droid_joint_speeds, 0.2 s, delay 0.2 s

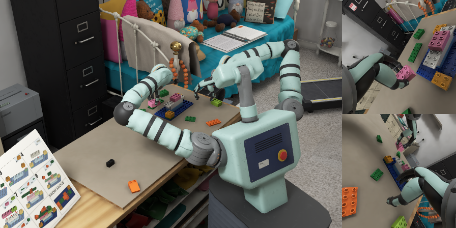R joints 151 69 -103 124 114 -57 62, 484 -45 103, 1 0 -100, 75 66 1, 51, tips 12 7 105, 20 71 105, 5 71 105. L joints 125 74 -78 111 109 -95 95, 590 165 103, -1 1 -100, -100 1 1, 27, tips 13 -18 104, 20 -57 105, 5 -58 105. Torso joints 86. Base. Camera -896 1015 1092, 72 -46 -53, -54 -84 -1

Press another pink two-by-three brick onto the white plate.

[0.05, 0.09, -0.11, 0.09, 0.02, 0.14, -0.19, 0.37, 0.000, 0.000, 0.000, 0.000, 0.000, 0.000, 0.000, 0.000, 0.000, 0.27, -0.51, -0.31, -0.28, 0.25, -0.26, 0.82, 0.85, 0.000, 0.000, 0.000, 0.000, 0.000, 0.000, 0.000, 0.000, 0.000, 0.003, 0.000, 0.000, 0.00]
